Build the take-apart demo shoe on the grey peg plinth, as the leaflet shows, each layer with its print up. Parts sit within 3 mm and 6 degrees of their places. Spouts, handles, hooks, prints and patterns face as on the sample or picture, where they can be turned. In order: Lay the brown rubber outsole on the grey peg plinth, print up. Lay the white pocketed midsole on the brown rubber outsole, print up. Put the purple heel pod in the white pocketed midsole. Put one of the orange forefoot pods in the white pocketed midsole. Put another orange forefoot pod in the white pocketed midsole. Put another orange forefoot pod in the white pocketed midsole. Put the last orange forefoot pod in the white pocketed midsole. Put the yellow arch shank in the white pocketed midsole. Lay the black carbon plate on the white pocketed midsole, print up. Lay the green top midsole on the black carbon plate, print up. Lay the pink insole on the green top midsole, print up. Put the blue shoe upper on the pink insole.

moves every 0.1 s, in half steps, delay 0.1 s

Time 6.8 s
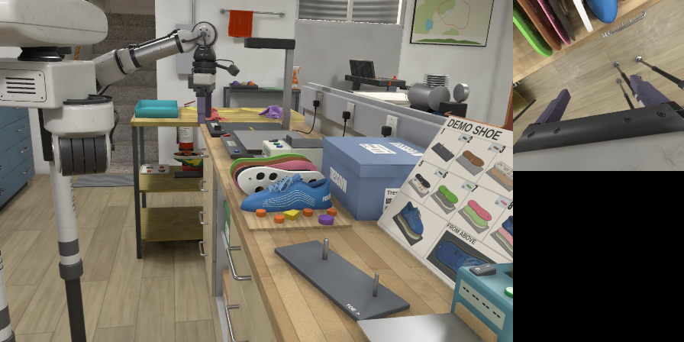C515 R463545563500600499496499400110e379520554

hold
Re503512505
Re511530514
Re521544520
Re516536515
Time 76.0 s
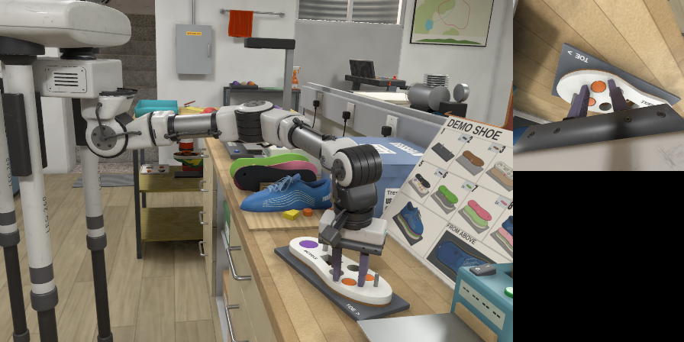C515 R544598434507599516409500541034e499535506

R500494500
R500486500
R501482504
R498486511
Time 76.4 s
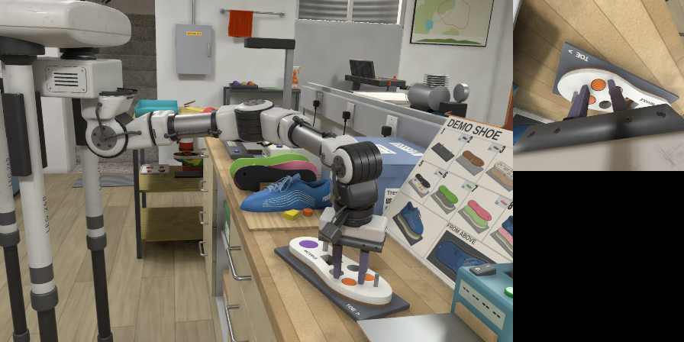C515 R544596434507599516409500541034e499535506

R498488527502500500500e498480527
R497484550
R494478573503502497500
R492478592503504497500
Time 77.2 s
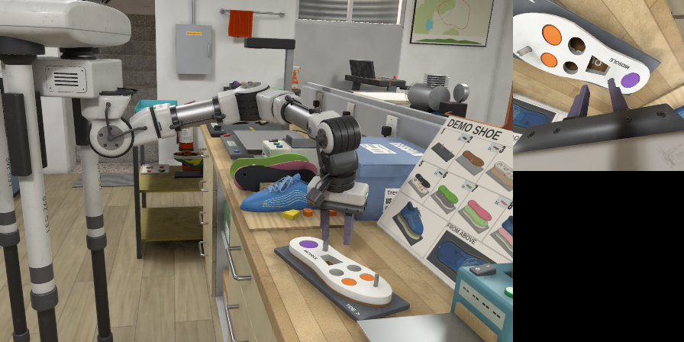C515 R542589463510598519410501543034e497527531

R493498594504504499500e475486578
R494500598504502499500e470488577
R493502602506502499500e465490580
R491504603506504499500e462492576
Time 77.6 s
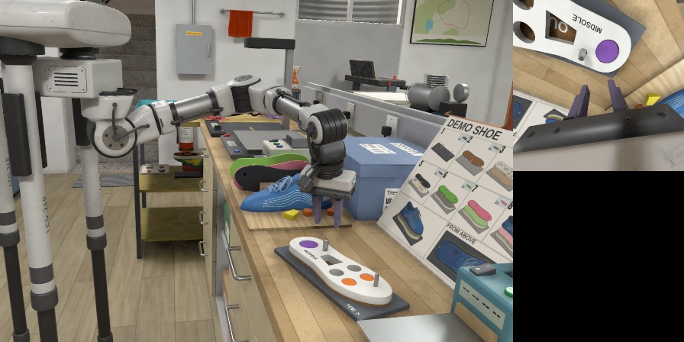C515 R541589483511597521411500545034e491524549

R491504603504504499500e458492575
R493504604504502499500e453494574
R494504606504502499500e451496571
R491504605504504499500e446494568
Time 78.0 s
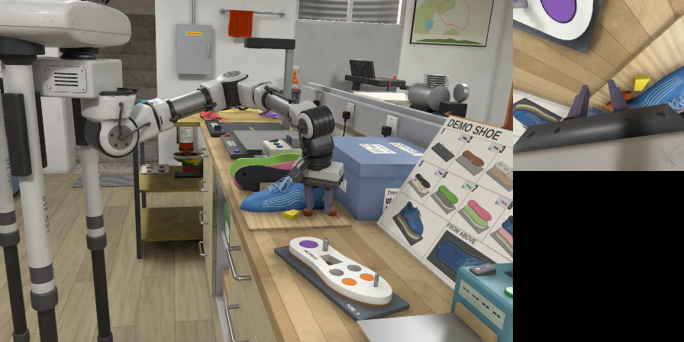C515 R539590506513596524412500547034e482522565

R493504602505504497500e444494562
R493504596e447496555
R494508581504502499500e455500545
R495512561e466502532
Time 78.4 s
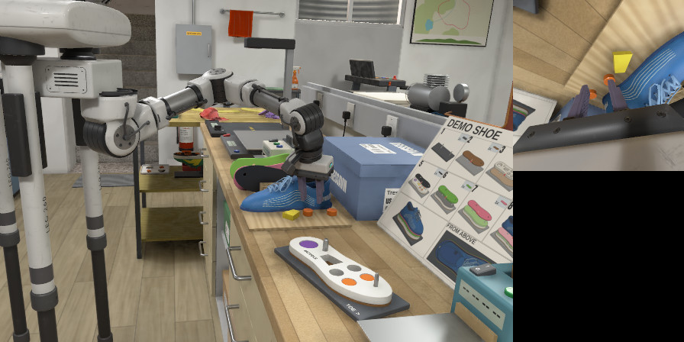C515 R538590527515595526413500549034e471521579

R496514538
R500512516
R501508506
R500504500
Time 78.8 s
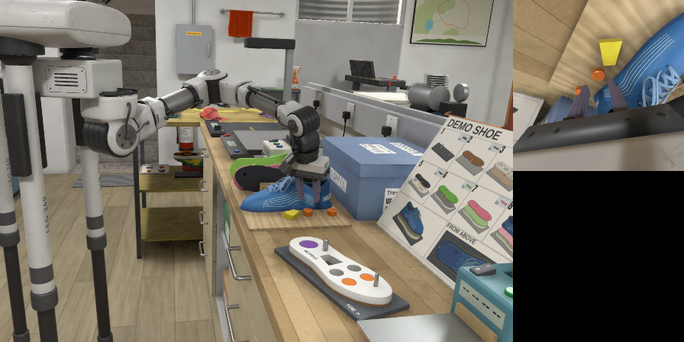C515 R537593534515595526413500550034e466522583

hold
hold
R500500500
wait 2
R500506502
R500514502
R498524502500502498500
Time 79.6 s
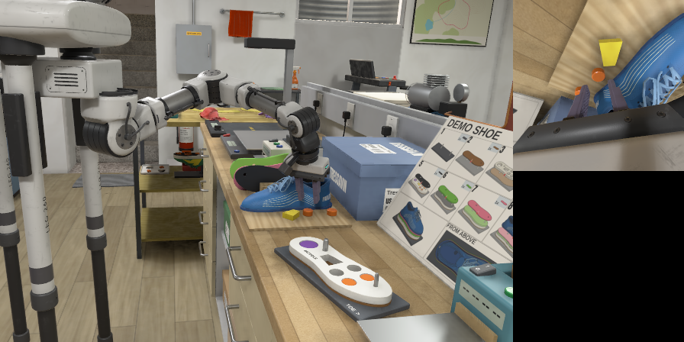C515 R537594534515595527413500550034e466523584

R498530502
R498530502
R500526500
R500518500
